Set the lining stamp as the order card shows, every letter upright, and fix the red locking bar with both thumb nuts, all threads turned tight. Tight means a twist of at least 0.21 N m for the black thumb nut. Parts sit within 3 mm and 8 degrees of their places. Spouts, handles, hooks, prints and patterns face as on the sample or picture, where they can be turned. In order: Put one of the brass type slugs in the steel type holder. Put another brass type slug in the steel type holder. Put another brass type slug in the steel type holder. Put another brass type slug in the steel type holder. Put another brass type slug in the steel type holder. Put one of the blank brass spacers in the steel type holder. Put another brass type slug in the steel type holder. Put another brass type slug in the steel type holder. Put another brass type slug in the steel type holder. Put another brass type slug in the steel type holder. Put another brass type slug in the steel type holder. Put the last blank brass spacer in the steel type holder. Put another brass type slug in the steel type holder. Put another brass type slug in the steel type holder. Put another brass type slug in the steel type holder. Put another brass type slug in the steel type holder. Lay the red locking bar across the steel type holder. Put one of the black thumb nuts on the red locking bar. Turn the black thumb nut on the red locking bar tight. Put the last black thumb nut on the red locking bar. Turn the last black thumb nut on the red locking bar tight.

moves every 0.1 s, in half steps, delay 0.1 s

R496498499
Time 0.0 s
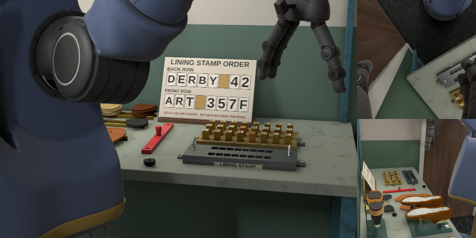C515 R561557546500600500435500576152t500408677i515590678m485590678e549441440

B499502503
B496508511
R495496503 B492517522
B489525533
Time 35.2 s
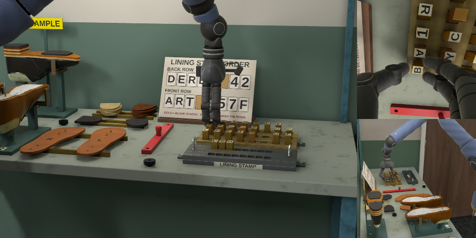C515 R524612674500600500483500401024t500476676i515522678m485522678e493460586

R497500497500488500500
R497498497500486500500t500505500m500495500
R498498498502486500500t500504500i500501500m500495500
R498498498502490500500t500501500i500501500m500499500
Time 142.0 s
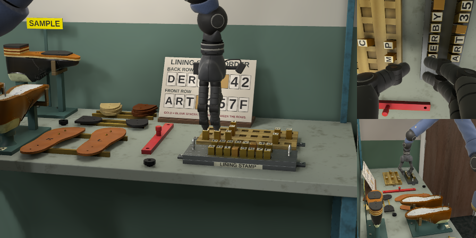C515 R517603635501600501475501403023t500477677i515522678m485522678e489446550

R417498568500510502500
R418498566500510502500e503510560
R418500566500512502500
R420500566500512500500
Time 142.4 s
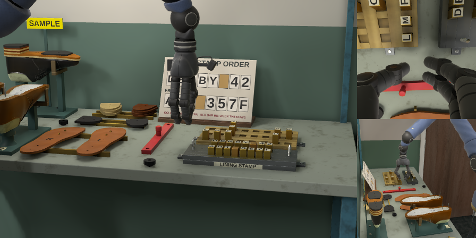C515 R499603651500600500466500406023t500477677i515522678m485522678e488447563

R425504561500510500500
R432508555502510502500e528544541
R458516534e538552521
R483520513e526538514
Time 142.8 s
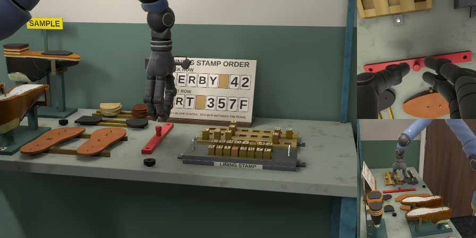C515 R486606662500600499460500408023t500476677i515522678m485522678e492453573

R493512503502500500500
hold
R496496499
hold
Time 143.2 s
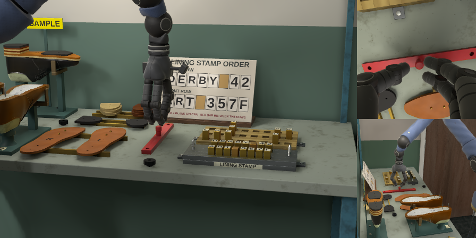C515 R485608663500600500460500408023t500476677i515522678m485522678e493455574

R498498498
R497500495
R495504495
R495512495
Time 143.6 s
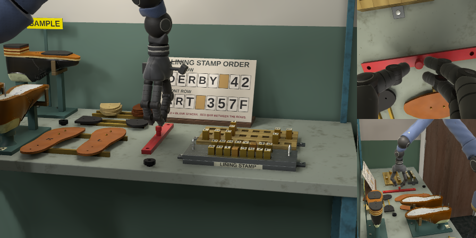C515 R485608663500600500460500408023t500476677i515522678m485522678e493455574

R497520495
R498520498
R498514498t500504500i500496500m500495500
R498506498t500505500i500495500
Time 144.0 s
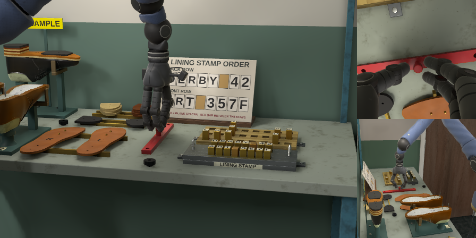C515 R485613662500600500460500408022t500477677i515522678m485522678e494458575

Rt500505500m500495500
Rt500505500i500495500m500494500
Rt500505500i500495500m500494500
Rt500505500i500495500m500494500
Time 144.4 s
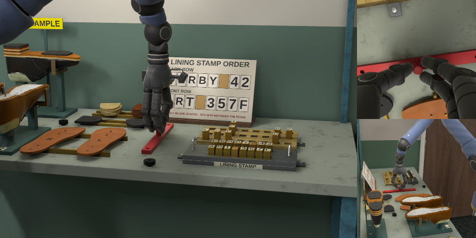C515 R485613662500600500460500408010t500483677i515516678m485515679e495458575

Rt500500499i500495500m500499500
Rt500499499i500495500
Ri500495500
Rt500503499i500499499m500496498
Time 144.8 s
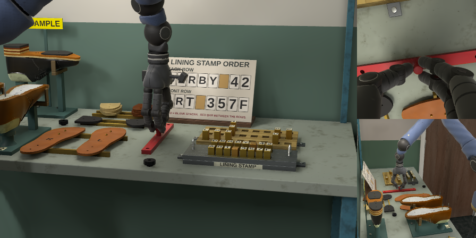C515 R485613662500600500460500408008t500482676i515511679m485514679e495458575

Rt500509497i500497498m500493497
Rt500511496i500495497m500491497
hold
Rt500509497
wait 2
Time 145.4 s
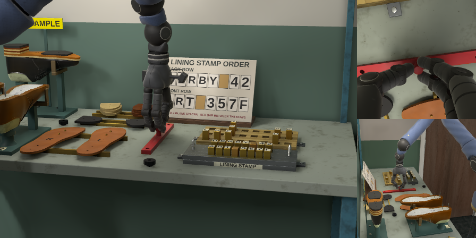C515 R485613662500600500460500408004t500485676i515510677m485513678e495458575

R496492499
R496484499
R498462500t500509496m500491496
R501438496500504500500t500510496i500493497m500490496
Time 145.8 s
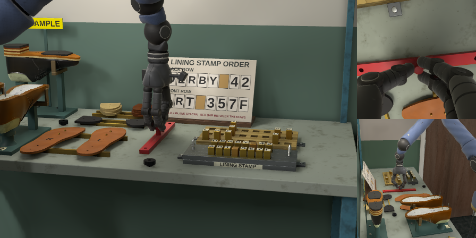C515 R485611662500600500460500408004t500486676i515510677m485513679e494456574

R514420483500520500500t500511495i500492497m500489495
R532420466500540500500t500512495m500488495
R553442448500552500500m500487495e508494430
R569466438498558500500e514506429
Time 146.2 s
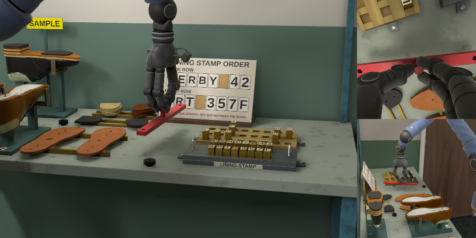C515 R492596655500600501437501422002t500486676i515509677m485513678e493452559

R575480433498562500500e518516430
R577486431498562500500e517518432
R577488429498562500500e514516436
R573492428498560498500e511516441
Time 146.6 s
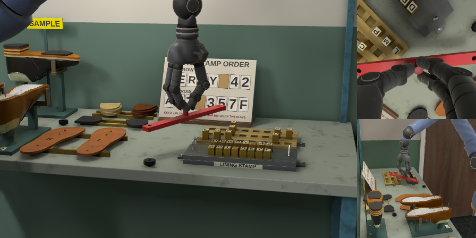C515 R508594640499600500409499459002t500486676i515509677m485513679e496455542

R575494429498560498500e508516444
R577494429498562498500e507516448
R575494431498562498500e505516452
R575494429498560498500e504514456
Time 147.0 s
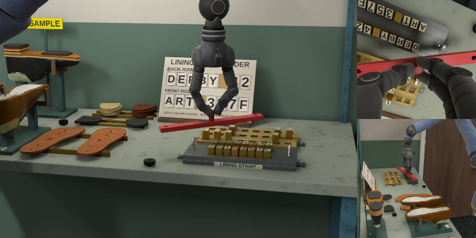C515 R525594625500600500400500505002t500486676i515509677m485513679e497458528

R570494434498556500500e504514462
R562494442500550500500e505514470
R539506462500534498500
R518512482498516498500
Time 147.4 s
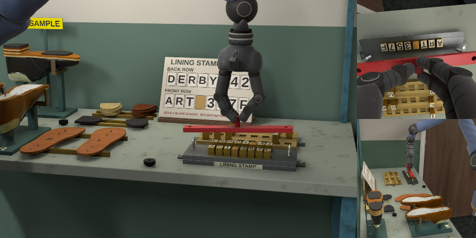C515 R538595613499600501408499540002t500486676i515509677m485512679e497461520

R503508495
hold
R497492497500500498500
hold
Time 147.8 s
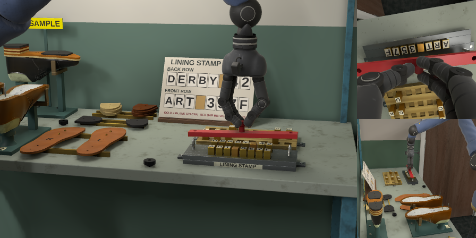C515 R539597612500600500409500542002t500486676i515509677m485512679e497461520

R498494498
R498500500501496504500
R498504498502490509500
R499504496502490509500
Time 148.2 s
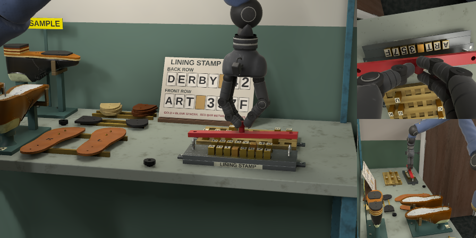C515 R539598612497600501408497539002t500486676i515509677m485512679e498462520

R499504496501494506500
R497504497
R496504499
R498504498
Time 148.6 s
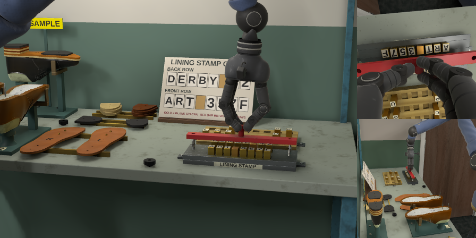C515 R539600612494600501407494536002t500486676i515509677m485512679e499464521

R498506498
R498506498
R496504499
R496504499
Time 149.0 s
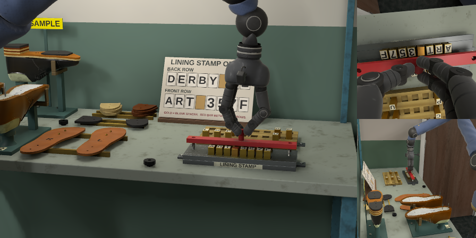C515 R539603612494600501407494537002t500486676i515509677m485512679e500465521

R498504498
R498506498
R498506498
R498506500
